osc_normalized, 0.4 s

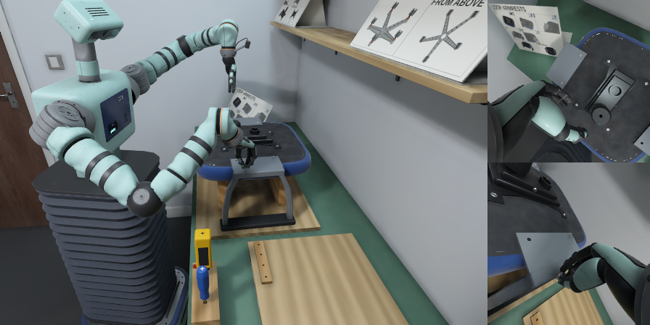R 529 -63 285, 1 0 -100, 75 66 0, 3, tips 12 33 104, 20 50 105, 5 46 104. L 440 269 453, 6 -67 -74, 7 -73 68, 52, tips 12 -7 104, 18 -72 105, 3 -71 105. Base. Camera 615 -918 767, -9 87 -48, 99 11 0

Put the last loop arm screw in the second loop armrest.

[-0.201, 0.418, 0.055, -0.011, 0.002, 0.364, 1.00, -0.006, -0.004, 0.000, 0.000, 0.000, 0.000, 0.000, 0.000, 0.000, 0.000, 0.004, -0.001, 0.000, 0.000, 0.000, -0.28, 0.000, 0.000, 0.000, 0.000, 0.000, 0.000, 0.000, 0.000, 0.000, 0.000, 0.000, 0.000]
